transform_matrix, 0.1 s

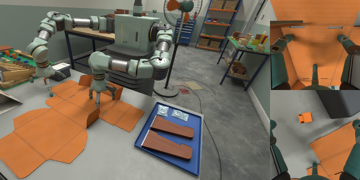R 556 -302 19, -10 -18 -98, -51 86 -10, 142, tips 0 -104 131, 89 51 133, -90 51 133. L 499 64 16, 0 0 -100, 86 51 0, 132, tips 0 74 147, 65 -36 146, -64 -37 147. Base. Camera 917 475 476, -75 -37 -55, -49 87 8
right matrix: -0.857 -0.506 -0.100 0.556 -0.485 0.856 -0.177 -0.302 0.175 -0.103 -0.979 0.019; gripper: 0.142; thumb: 0.000 -0.104 0.131; index: 0.089 0.051 0.133; middle: -0.090 0.051 0.133
left matrix: -0.507 0.862 0.002 0.499 0.862 0.507 -0.004 0.064 -0.004 0.000 -1.000 0.016; gripper: 0.132; thumb: 0.000 0.074 0.147; index: 0.065 -0.036 0.146; middle: -0.064 -0.037 0.147
base: 0.000 0.000 0.000

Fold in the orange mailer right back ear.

right matrix: -0.855 -0.508 -0.105 0.556 -0.485 0.855 -0.181 -0.294 0.182 -0.103 -0.978 0.017; thumb: 0.000 -0.103 0.132; index: 0.090 0.052 0.132; middle: -0.091 0.052 0.132
left matrix: -0.500 0.866 -0.002 0.496 0.866 0.500 -0.001 0.065 0.001 -0.002 -1.000 -0.003; gripper: 0.131; index: 0.064 -0.037 0.147; middle: -0.063 -0.037 0.147
